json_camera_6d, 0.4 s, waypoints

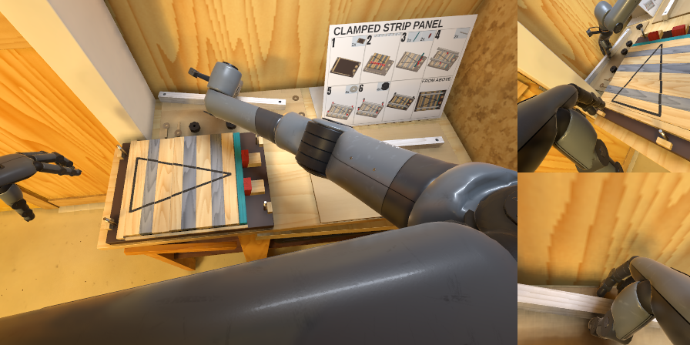R -123 -254 847, -31 39 87, 37 -79 49, 18, tips 17 22 124, 26 71 125, 6 44 75, -13 41 66. L -443 40 525, 0 44 90, -44 80 -40, 96, tips 17 13 122, 29 -106 123, 6 -107 125, -18 -107 121. Base. Head -12 63. Camera 677, 0 -45 -89
{"right": {"position": [-0.123, -0.254, 0.847], "rotation": [-0.875, -0.473, -0.106, 0.369, -0.792, 0.487], "gripper": 0.018, "thumb": [0.017, 0.022, 0.124], "index": [0.026, 0.071, 0.125], "middle": [0.006, 0.044, 0.075], "ring": [-0.013, 0.041, 0.066]}, "left": {"position": [-0.443, 0.040, 0.525], "rotation": [0.896, 0.399, -0.194, -0.444, 0.803, -0.397], "gripper": 0.096, "thumb": [0.017, 0.013, 0.122], "index": [0.029, -0.106, 0.123], "middle": [0.006, -0.107, 0.125], "ring": [-0.018, -0.107, 0.121]}, "base": [0.000, 0.000, 0.000], "head": [-0.209, 1.102]}

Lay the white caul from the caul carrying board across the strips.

{"right": {"position": [-0.122, -0.254, 0.848], "rotation": [-0.877, -0.467, -0.113, 0.361, -0.796, 0.486], "gripper": 0.010, "thumb": [0.017, 0.027, 0.124], "index": [0.026, 0.064, 0.125], "middle": [0.006, 0.044, 0.075], "ring": [-0.013, 0.041, 0.066]}, "left": {"position": [-0.443, 0.040, 0.524], "rotation": [0.896, 0.399, -0.195, -0.444, 0.803, -0.397], "gripper": 0.096, "thumb": [0.017, 0.013, 0.122], "index": [0.029, -0.106, 0.123], "middle": [0.006, -0.107, 0.125], "ring": [-0.018, -0.107, 0.121]}, "base": [0.000, 0.000, 0.001], "head": [-0.211, 1.099]}
